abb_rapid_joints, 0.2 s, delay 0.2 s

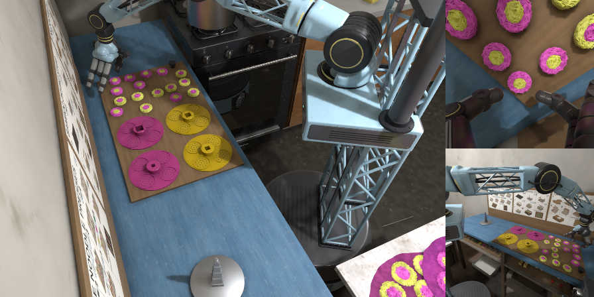R joints 21 76 17 44 -18 55 -85, 978 -239 46, 12 -1 -99, 23 97 2, 56, tips 0 -41 164, 30 123 158, 0 38 166, -30 124 158. Torso joints 585. Base. Camera 294 915 947, 11 -66 -75, -99 -15 -1
MoveAbsJ [21.0,76.1,16.8,44.2,-18.0,54.7,-84.9], vmax, fine, tool0;
g_MoveTo 55.9;
Set_thumb [0.0,-40.9,164.1];
Set_index [30.3,123.5,158.1];
Set_middle [0.0,38.3,166.1];
Set_ring [-30.3,123.5,158.1];
Set_torso [584.8];
Set_base [0.0,0.0,0.0];

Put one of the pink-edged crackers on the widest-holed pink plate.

MoveAbsJ [21.0,76.6,16.7,44.3,-18.0,54.1,-84.8], vmax, fine, tool0;
Set_thumb [0.0,-40.5,164.3];
Set_index [30.3,125.1,156.5];
Set_middle [0.0,38.5,165.7];
Set_ring [-30.3,125.1,156.5];
